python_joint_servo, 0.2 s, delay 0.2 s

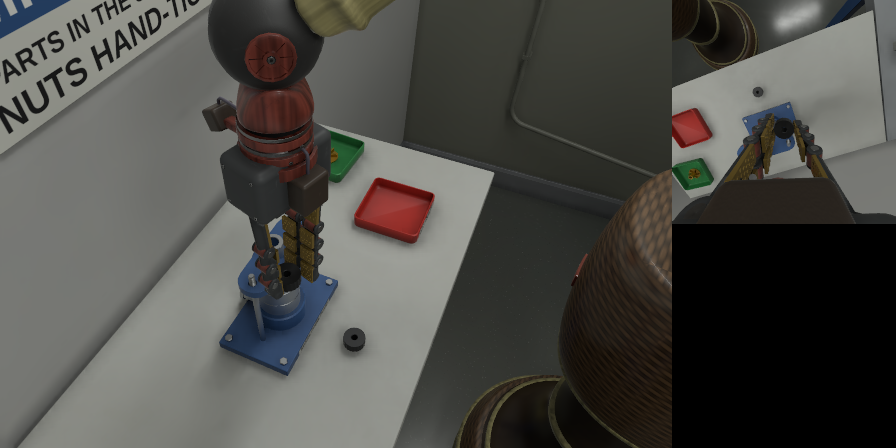R joints -44 16 27 81 0 55 -130, 475 432 214, 1 1 -100, 11 99 1, 30. Torso joints 261. Camera 229 692 670, 39 -56 -73, -82 -57 0
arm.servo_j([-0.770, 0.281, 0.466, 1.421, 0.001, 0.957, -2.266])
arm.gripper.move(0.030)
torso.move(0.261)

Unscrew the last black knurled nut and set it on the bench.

arm.servo_j([-0.835, 0.278, 0.576, 1.529, 0.009, 0.750, -1.352])
arm.gripper.move(0.024)
